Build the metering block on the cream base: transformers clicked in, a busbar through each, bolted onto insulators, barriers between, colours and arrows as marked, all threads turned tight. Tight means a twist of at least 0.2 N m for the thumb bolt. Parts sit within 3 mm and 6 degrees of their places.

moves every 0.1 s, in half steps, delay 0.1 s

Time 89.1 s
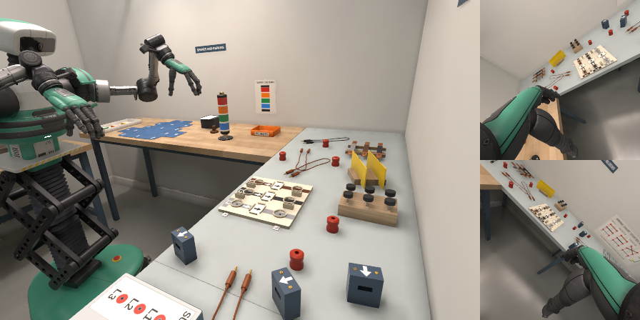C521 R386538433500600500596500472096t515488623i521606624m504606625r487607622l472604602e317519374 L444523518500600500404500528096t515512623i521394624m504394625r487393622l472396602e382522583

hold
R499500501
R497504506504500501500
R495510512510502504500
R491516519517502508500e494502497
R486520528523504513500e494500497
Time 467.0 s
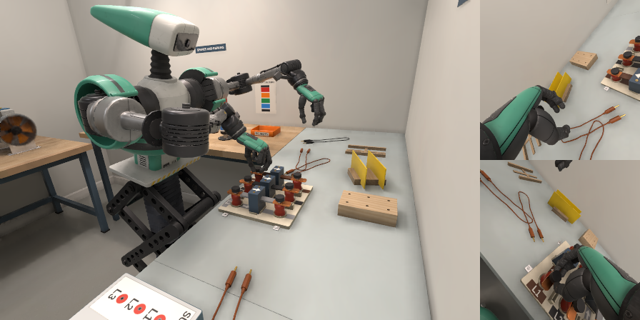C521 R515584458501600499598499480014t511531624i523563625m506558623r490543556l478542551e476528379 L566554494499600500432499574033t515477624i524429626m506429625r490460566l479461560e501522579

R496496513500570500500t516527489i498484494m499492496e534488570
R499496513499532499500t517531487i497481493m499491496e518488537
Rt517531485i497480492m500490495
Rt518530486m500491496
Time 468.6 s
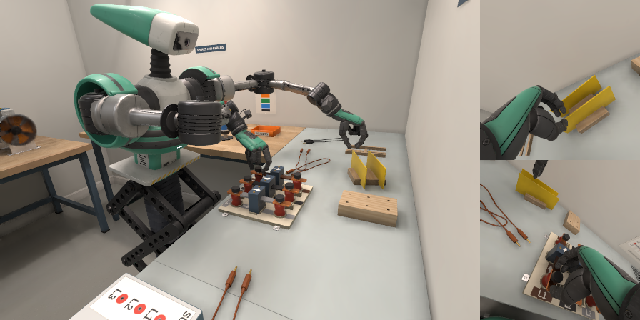C521 R515583459500600499583499444034t515522624i524571625m506572625r490541561l478540555e482526390 L602573473512599498402512518006t516462622i523442624m506441624r490460564l479461558e527520553

R497460489t500501500r500499504e496456486 Lt499508502m500495502
R491458462501496501500m500499500l500499503e481456456
R485462433501492501500r500500501e462466426
R478472402500488503500e439478397
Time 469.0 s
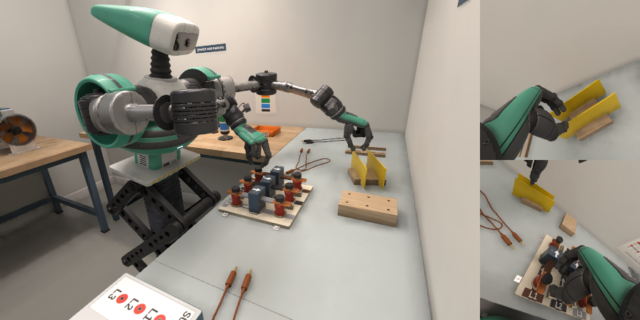C521 R513576454500600500584500446033t515523624i524570625m507571625r490540565l479538558e480520386 L604574471514599498402514514018t515469624i524437625m506436626r490460566l479461560e530521549

R475472384499486501500l500501501e417480386
R475474378500486500500e396484382
R472474378500486500500e378490391
R474474380500486503500e364500403
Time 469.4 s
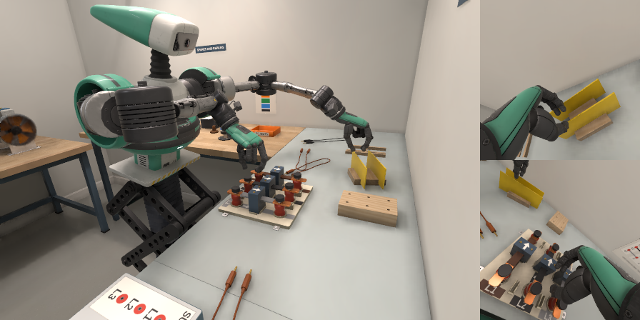C521 R508571431501600500589500454032t515523624i524570625m506570625r490540566l478539559e464516364 L604575471514599498402514515018t515469624i524437625m506436626r490460566l479461560e530521549

R474472380500486503500e353508419
R475476378501486501500
R473474377500486500500
R473474377500486500500
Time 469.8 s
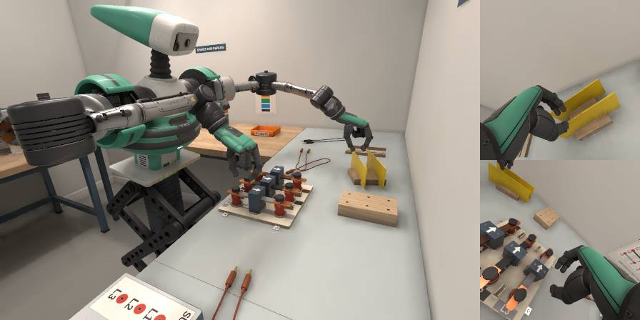C521 R503566406500600500593500464032t515523624i524570625m506570625r490540566l478539560e434517347 L604574471514599498402514515018t515469624i524437625m506436626r490460566l479461560e530521549

R474474380500486500500
R475476378500488500500
R475474378499486501500 L500500500
R473474377499486501500
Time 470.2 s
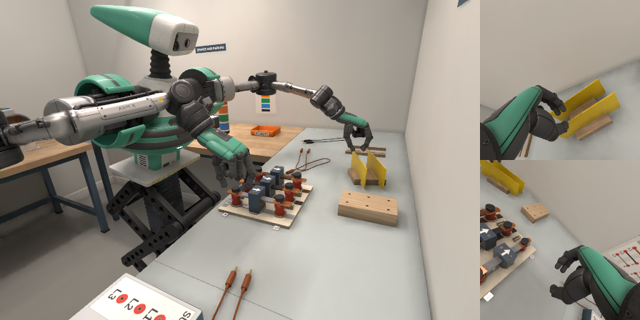C521 R498561382500600500596500473032t515523624i524570625m506570625r490540566l478539560e403520344 L604574471514599498402514515018t515469624i524437625m506436626r490460566l479461560e530521549

R474474380500486500500
R474476385500486500500
R477478396500486500500
R483484417500490500500
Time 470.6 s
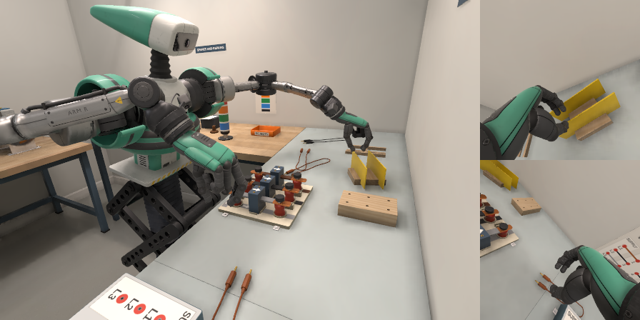C521 R492555358500600500598500483032t515523624i524570625m506570625r490540566l478539560e387521349 L604574471514599498402514515018t515469624i524437625m506436626r490460566l479461560e530521549

R488488441500494500500
R493494469499496501500
hold
R500498500
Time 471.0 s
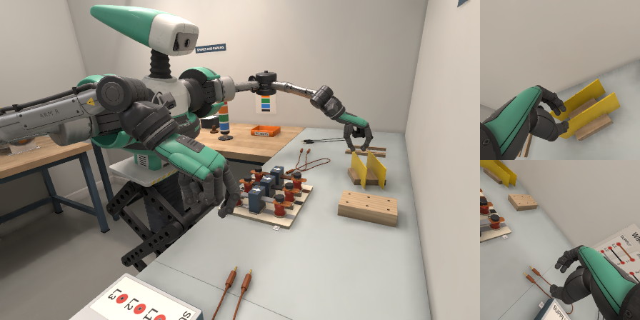C521 R490553347500600500599500487032t515523624i524570625m506570625r490540566l478539560e383522350 L604574471514599498402514515018t515469624i524437625m506436626r490460566l479461560e530521549

hold
L500502500
L499518501
L500536503500498500500
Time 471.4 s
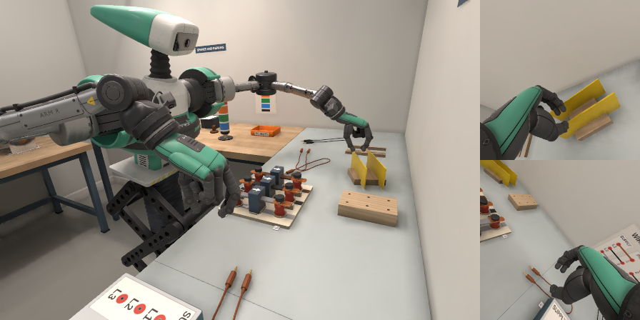C521 R490553347500600500599500487032t515523624i524570625m506570625r490540566l478539560e384522350 L604575471514599498402514515018t515469624i524437625m506436626r490460566l479461560e530521549

L500544503
L500538503e503506494
L499522501
L500508500
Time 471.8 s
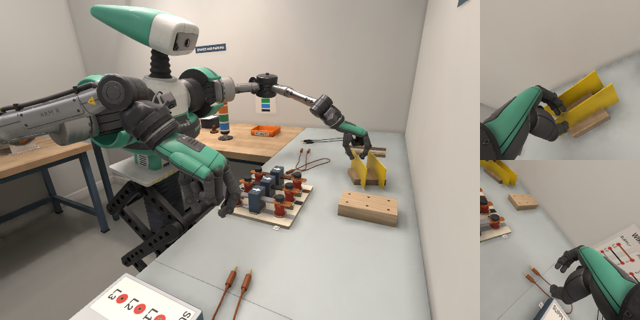C521 R490553347500600500599500487032t515523624i524570625m506570625r490540566l478539560e384521350 L604583472514599498402514514018t515469624i524437625m506436626r490460566l479461560e530523548

hold
hold
Lt500497500i500503500m500504500
Lt500495500i500505500m500506500
Li500505500
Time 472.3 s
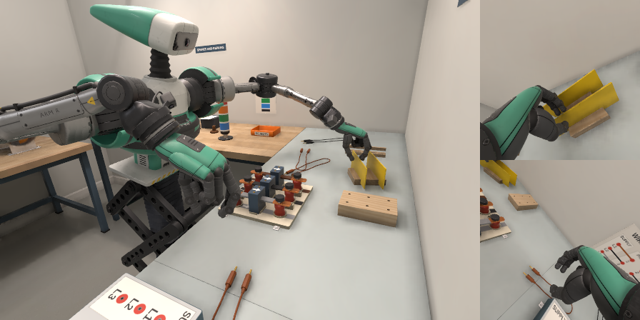C521 R490553347500600500599500487032t515523624i524570625m506570625r490540566l478539560e384521350 L604584472514599498402514514017t515469624i524437626m506437626r490460566l479461560e530523548

Lt500496500i500506500m500506500
Lt500496500i500506500m500506500
Lt500496500i500506500m500506500
Lt500496500i500506499m500505499
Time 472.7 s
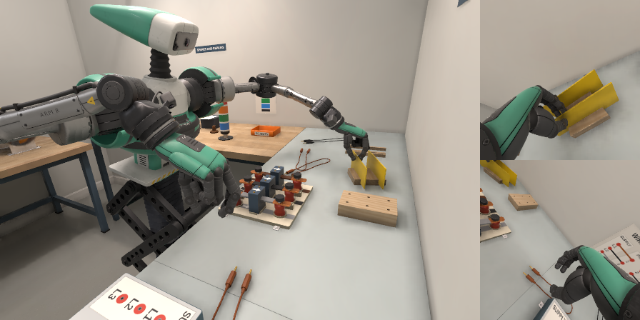C521 R490553347500600500599500487032t515523624i524570625m506570625r490540566l478539560e384521350 L604583472514599498402514514004t515464624i524444626m506445626r490460566l479461560e530523548

Lt500499500i500502500m500502499
Lt502478490i497510495m499511493r500500498l500500498
Lt506459475i494520489m498520487r500500497l500500497
L500494500t509449461i493527483m497526481l501500497
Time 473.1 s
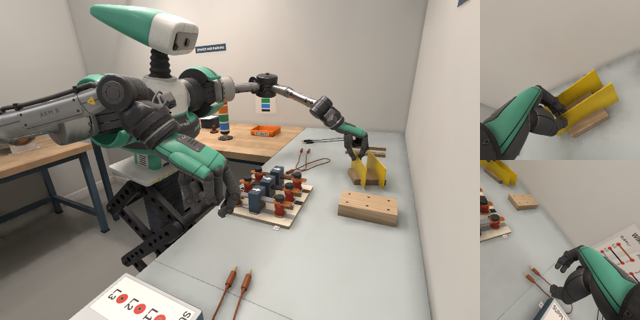C521 R490553347500600500599500487032t515523624i524570625m506570625r490540566l478539560e384521350 L604583472514599498402514514000t515462624i524448626m506448625r490460566l479461560e530523548

L500474500t509451463r500500497l501499497
L497448500i492527484m497527481r500500497
L491436498500504500500i493528483l500500498
L483436492500512500500r500500497l500500498
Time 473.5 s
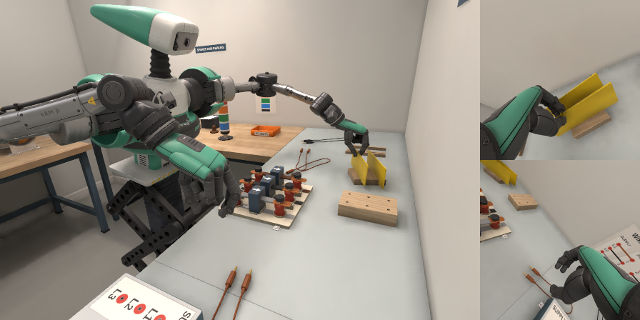C521 R490553347500600500599500487032t515523624i524570625m506570625r490540566l478539560e384521350 L604579471514599498402514514000t515459623i523448625m506448625r490460562l479460556e530522549

L464446484500528500500
L446458476500542500500r500499497l500499498
L426472469500556500500
L414480464500566500500e476494535
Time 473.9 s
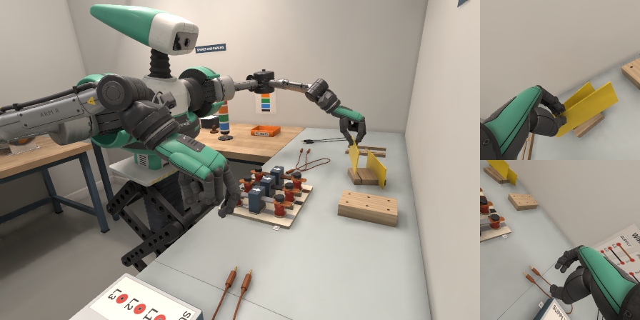C521 R490553347500600500599500487032t515523624i524570625m506570625r490540566l478539560e384521350 L597568468513599496406514531000t515459623i523448625m506448625r490460559l479460553e527520553

L408484458499572501500r500499498l500499498e479492529
L408486458499572501500
L408484458499572501500
L408486458499572501500r499499499
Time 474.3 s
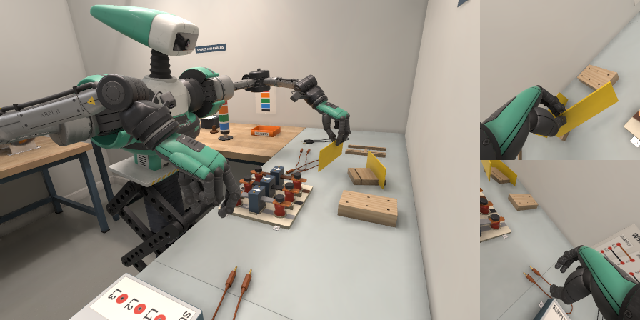C521 R490553347500600500599500487032t515523624i524570625m506570625r490540566l478539560e384521350 L579564460510599490431514571000t515459623i523448625m506448625r490459557l478459551e523519559

L408486458499572501500
L408486458501572501500
L410486457501572501500
L408486455500574503500
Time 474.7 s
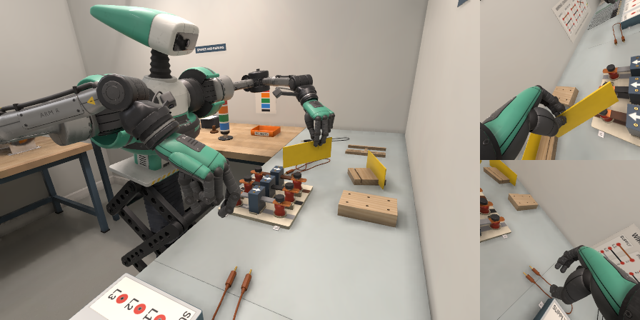C521 R490553347500600500599500487032t515523624i524570625m506570625r490540566l478539560e384521350 L561561452505599487473514595000t515459623i523448625m506448625r490458556l478459551e523519559

L408486455500574503500e528500460
L411488458499570501500e529496453
L423498463499562501500
L438510471500550503500
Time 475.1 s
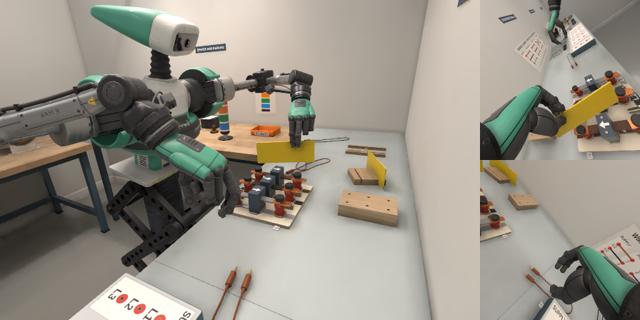C521 R490553347500600500599500487032t515523624i524570625m506570625r490540566l478539560e384522350 L542558443498599486523514596000t515459623i523448625m506448625r490458556l478459551e528519552

L461528481501530501500
L481534491500514500500
L494526497
hold
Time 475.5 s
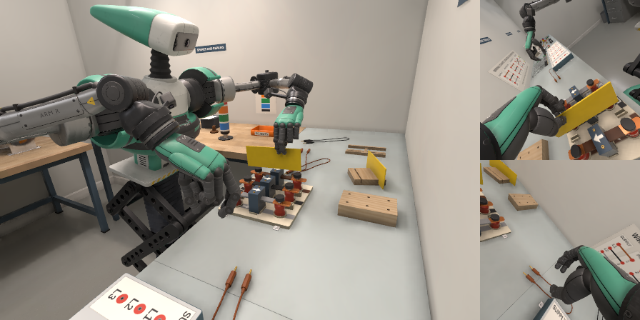C521 R490553347500600500599500487032t515523624i524570625m506570625r490540566l478539560e384522350 L533563438494599487546514588000t515459623i523448625m506448625r490458556l478459551e531521545

hold
hold
L501514501499500501500
L501530501494502500500
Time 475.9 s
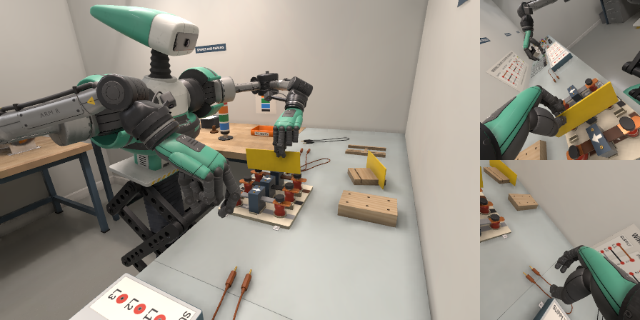C521 R490553347500600500599500487032t515523624i524570625m506570625r490540566l478539560e384522350 L533564438494599487546514588000t515459623i523448625m506448625r490458556l478459551e532522545

L501542501492502500500
L501542501493502499500
L501538501494502500500e497512506
L501532501494502500500e499508501
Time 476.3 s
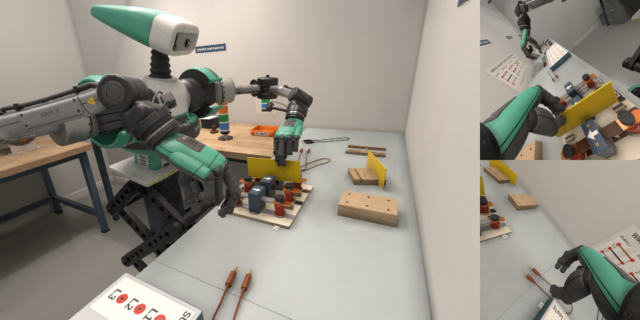C521 R490553347500600500599500487032t515523624i524570625m506570625r490540566l478539560e384522350 L533573438494598483547518586000t515459623i523448625m506448625r490458556l478459551e531526546

L501520501
L501510501
L499504499
L497502497500498500500
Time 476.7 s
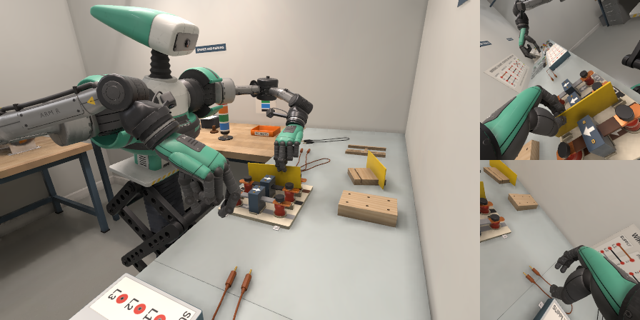C521 R490553347500600500599500487032t515523624i524570625m506570625r490540566l478539560e384522350 L534576438493598481548520586000t515459623i523448625m506448625r490458556l478459551e531527547

L500500503500502500500
L503500508500504500500
L500500500500500500500
L494500489500494500500
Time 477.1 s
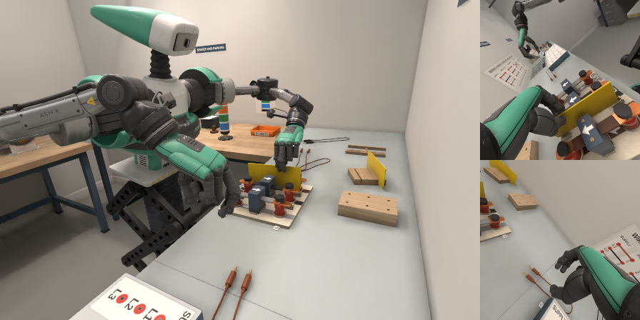C521 R490553347500600500599500487032t515523624i524570625m506570625r490540566l478539560e384522350 L534577439493598481549520585000t515459623i523448625m506448625r490458556l478459551e531527547

hold
L499500499
L505500507500504500500
L506502511500506500500t509453465m497528480r500499500
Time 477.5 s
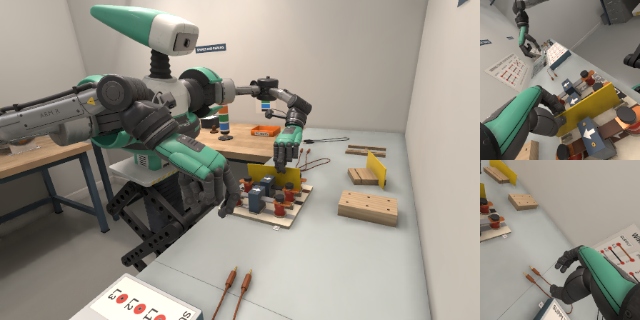C521 R490553347500600500599500487032t515523624i524570625m506570625r490540566l478539560e384522350 L533577438494598481547520586000t515459623i523448625m506448625r490458556l478459551e531527547

L505506507
L499508499500498500500
hold
hold
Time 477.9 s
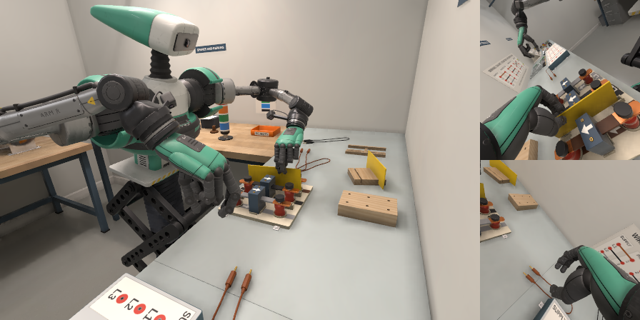C521 R490553347500600500599500487032t515523624i524570625m506570625r490540566l478539560e384522350 L534578438493598481548520586000t515459623i523448625m506448625r490457556l478459551e531528547

hold
L493502505497500500500
L488502508496502499500
L490504508496500499500
hold
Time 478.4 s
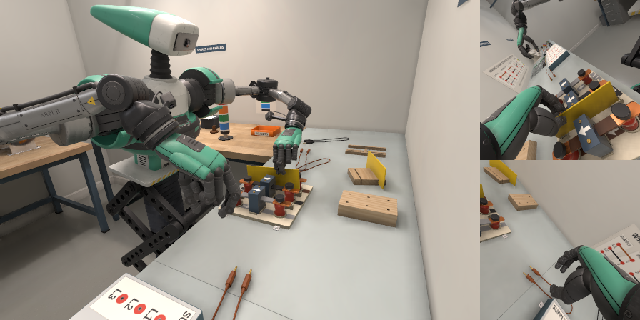C521 R490553347500600500599500487032t515523624i524570625m506570625r490540566l478539560e384522350 L533579439494598479548521585000t515459623i523448625m506448625r490457556l478459551e530528548

L499502499500502500500
L498500496501504501500
L500500500501500501500
L500500506500494500500
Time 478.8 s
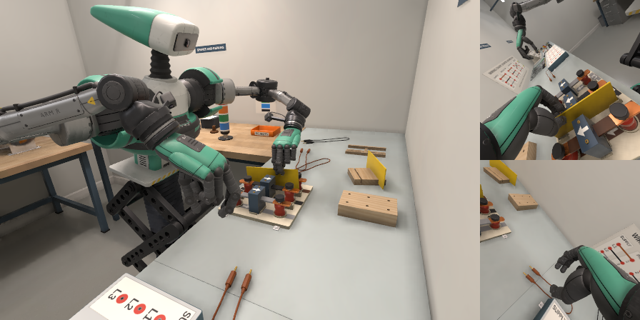C521 R490553347500600500599500487032t515523624i524570625m506570625r490540566l478539560e384522350 L532579439494598479549521584000t515459623i523448625m506448625r490457556l478459551e530529548

L499500501500498500500
L497500497500504503500
L499500499500502503500
L502500504501496501500
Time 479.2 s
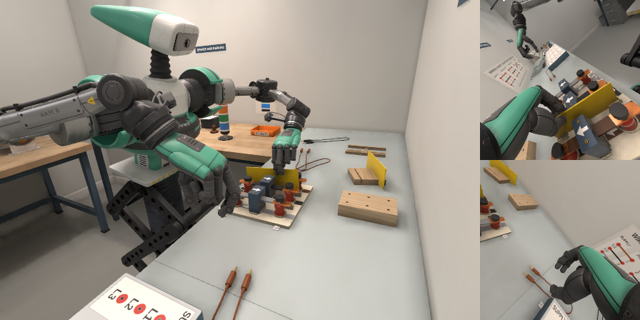C521 R490553347500600500599500487032t515523624i524570625m506570625r490540566l478539560e384522350 L532579439493598479549522585000t515459623i523448625m506448625r490457556l478459551e530529548

L503504503501496501500
L503506497503500505500
L505510494503502508500
L505512494
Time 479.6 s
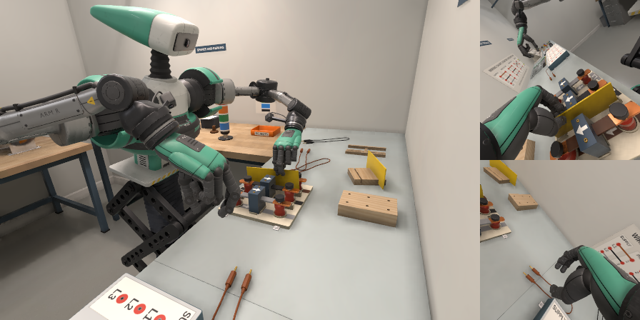C521 R490553347500600500599500487032t515523624i524570625m506570625r490540566l478539560e384522350 L533580439492598480547522585000t515459623i523448625m506448625r490457556l478459551e530529548

L504512498502500504500
L503510500502500504500
hold
L501502499
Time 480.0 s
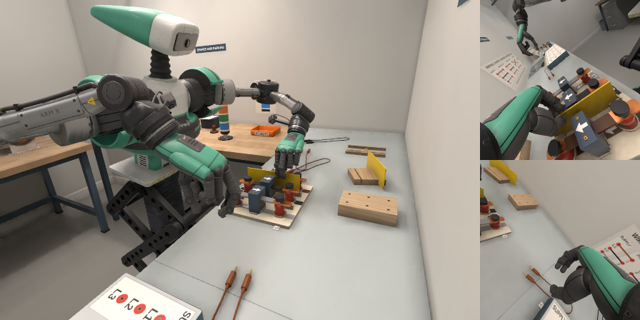C521 R490553347500600500599500487032t515523624i524570625m506570625r490540566l478539560e384522350 L533583439488598482547522585000t515459623i523448625m506448625r490457556l478459551e531530546

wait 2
Lt505462477i495522488m498521486
Lt501486495i498508497m499508496
Lt500501500i500499500m500499500
Lt500501500i500499500m500499500
Lt500501500i500498500m500499500
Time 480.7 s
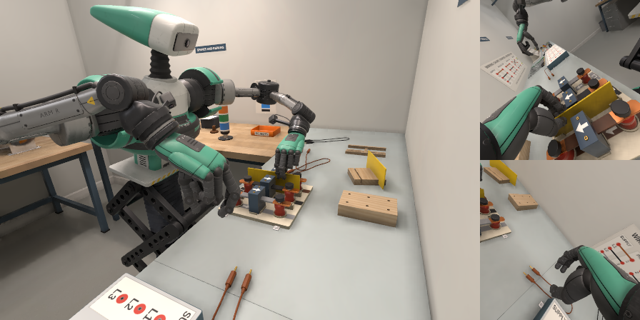C521 R490553347500600500599500487032t515523624i524570625m506570625r490540566l478539560e384522350 L533583439487597482547522585000t515461624i523446626m506447626r490457556l478459551e531531545

Lt500501500i500498500m500498500
Lt500505500i500494500m500493500r500501501l500501501
Lt500508500i500494499m500491499r500502504l501502503
Lt500506501i500495500m500494500r500501504l501502505
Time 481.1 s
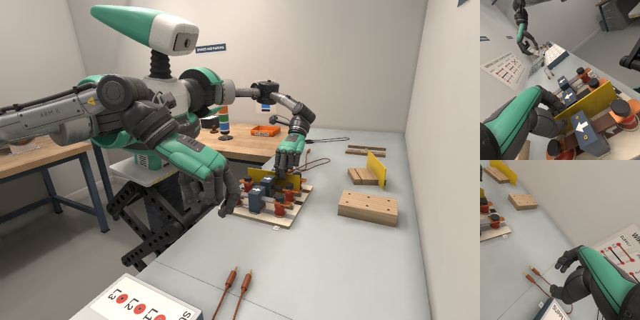C521 R490553347500600500599500487032t515523624i524570625m506570625r490540566l478539560e384522350 L534583439487597482547522585007t515464624i523442626m506442626r490458557l478459551e531531545

Lt500502501m500498500r500501507
L500496500
L501476501r500501505l500500502e501484501
L506456503501496499500r500500502l500500502
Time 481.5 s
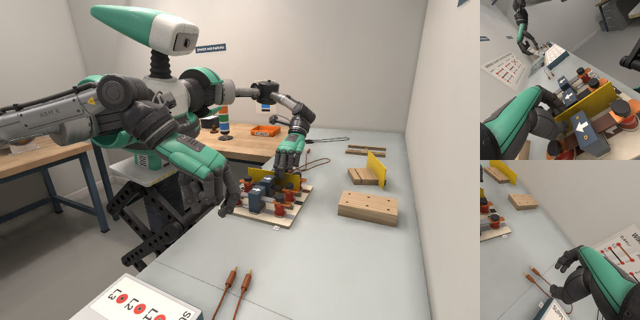C521 R490553347500600500599500487032t515523624i524570625m506570625r490540566l478539560e384522350 L534583439487597482547522585015t515468625i523439626m506438625r490459564l479461556e531531545

L519448506501486499500r500500502
L533458514501476499500l500500502
L564474525503458500500
L588490533503442500500
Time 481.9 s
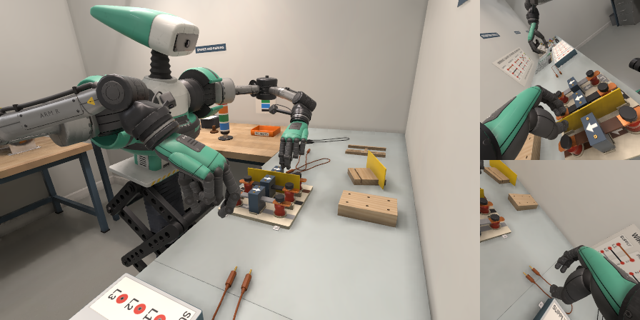C521 R490553347500600500599500487032t515523624i524570625m506570625r490540566l478539560e384522350 L539573440490598481536521591014t515468625i523439626m506438625r490460566l478461558e530526548

L603500538501432499500
L604502540501430499500l501500501e479484532
L605502538504428498500e484482524
L607500537504428498500e491484513
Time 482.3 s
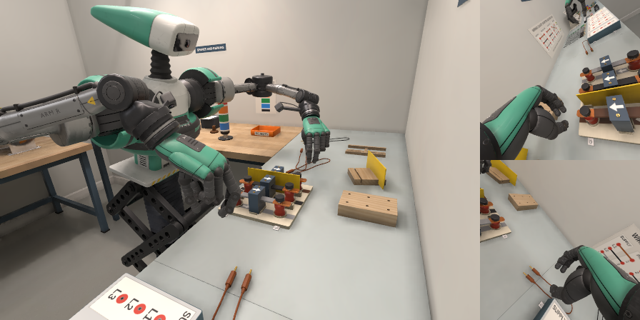C521 R490553347500600500599500487032t515523624i524570625m506570625r490540566l478539560e384522350 L560573448499598481491519598014t515468625i523439626m506438625r490460566l479461559e526524556

L607502537504428498500e497488503
L608502538503428500500e503490497
L608502538503428500500e509492487
L607504537503428500500e516498476
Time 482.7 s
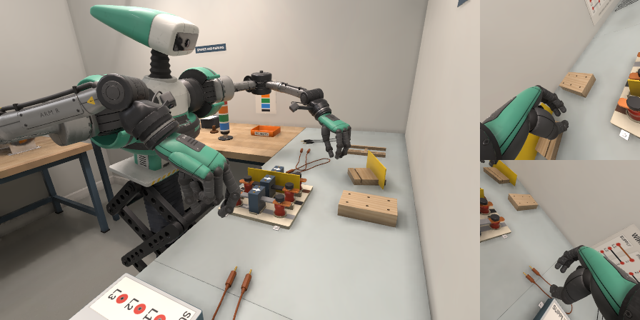C521 R490553347500600500599500487032t515523624i524570625m506570625r490540566l478539560e384522350 L582574456507599485444517581014t515468625i523439626m506438625r490460566l479461560e525521557

L608500535504428498500e522492463
L607502537506430500500
L604500534503432500500
L595504532503436500500
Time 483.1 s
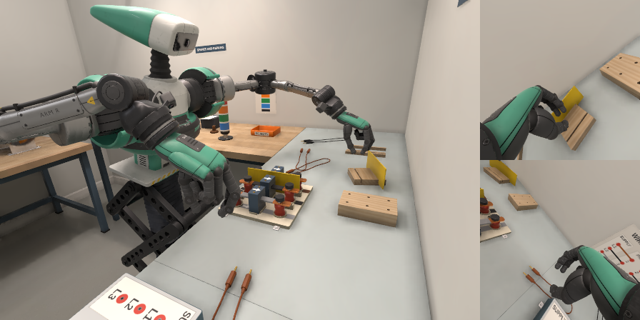C521 R490553347500600500599500487032t515523624i524570625m506570625r490540566l478539560e384522350 L604574464512599492412514546014t515468625i523439626m506438625r490460566l479461560e529520550

L575502524503448500500
L552500517503464500500
L527500508503480500500
L510502504
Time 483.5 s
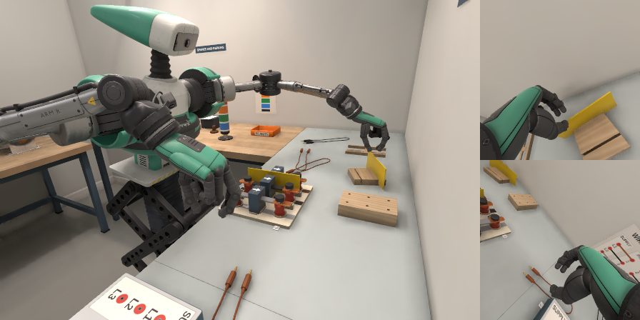C521 R490553347500600500599500487032t515523624i524570625m506570625r490540566l478539560e384522350 L618574469513599498402513515014t515468625i523439626m506438625r490460566l479461560e533520540

hold
hold
hold
hold
L499516501t500502500i500498500m500498500
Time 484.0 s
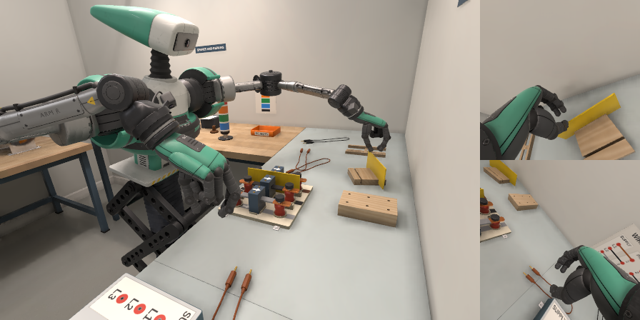C521 R490553347500600500599500487032t515523624i524570625m506570625r490540566l478539560e384522350 L618575469513599498402513514014t515468625i523439626m506438625r490460566l479461560e534520539

L497534503499500499500
L497544506
L499538504e500508500
L499524501
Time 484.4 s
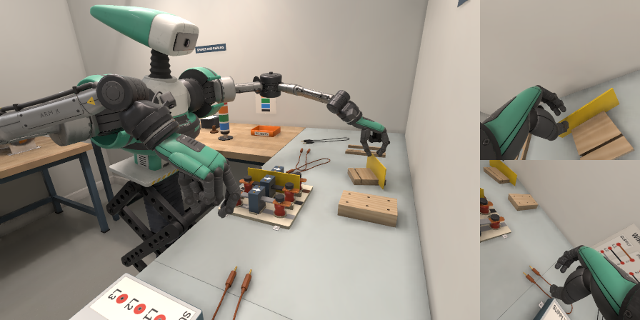C521 R490553347500600500599500487032t515523624i524570625m506570625r490540566l478539560e384522350 L618580469514599498402514514018t515469625i523437626m506437625r490460566l479461560e534523539

hold
hold
hold
Lt500496500i500503500m500503500
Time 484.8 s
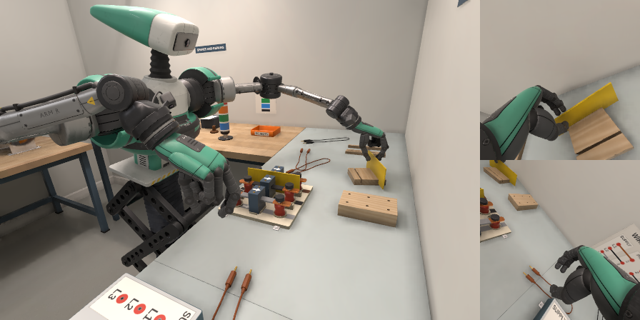C521 R490553347500600500599500487032t515523624i524570625m506570625r490540566l478539560e384521350 L618583469514599498402514514018t515470625i523437626m506436625r490460566l479461560e534523539

Lt500494500i500506500m500505500
Lt500494500m500505500
Lt500494500i500506500m500505500
Lt500495500i500506500m500505500
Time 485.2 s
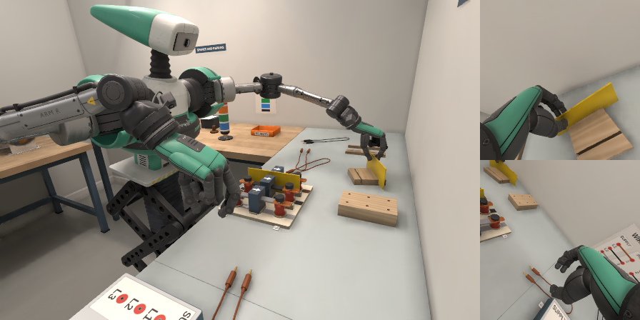C521 R490553347500600500599500487032t515523624i524570625m506570625r490540566l478539560e384521350 L618583469514599498402514514007t515464625i523442626m506441625r490460566l479461560e534523539

Lt500495500i500506500m500505500
L500496500t500495500i500505500m500505500
L500474500t501488496i499506498m500505498r500500499
L499452501t504466483i496517492m499514491r500500497l500500498
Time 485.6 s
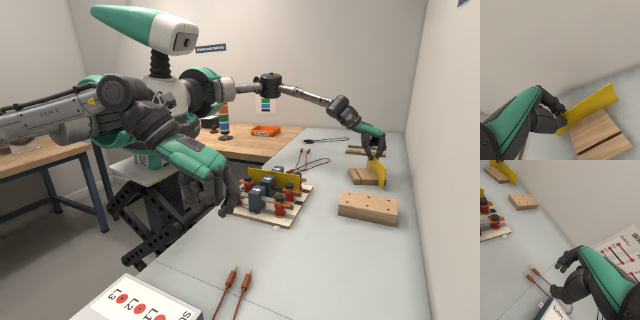C521 R490553347500600500599500487032t515523624i524570625m506570625r490540566l478539560e384521350 L618583469514599498402514514000t515461626i524446627m506446626r490460566l479461560e534523539

L491434498500504500500t508451465i493526485m498523484
L483432492500510500500t510448459i492529482m497525481r500500497l501500497
L468436485500518500500t510448459i491530482m497527481r500500497
L452450476500528500500t510449460r500500497l501499497e489478525
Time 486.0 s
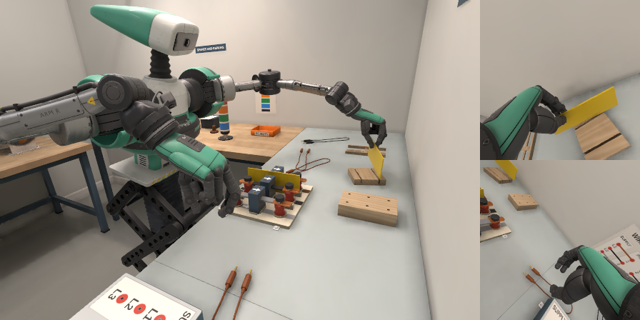C521 R490553347500600500599500487032t515523624i524570625m506570625r490540566l478539560e384521350 L616570469514599497403514518000t515457624i524447626m506446625r490460563l479461557e533520541

L426464463500544500500r500500497
L404476451500556500500r500500497l500500498
L391484445500564500500l500500498
L388486442500566500500r500499497l500500498
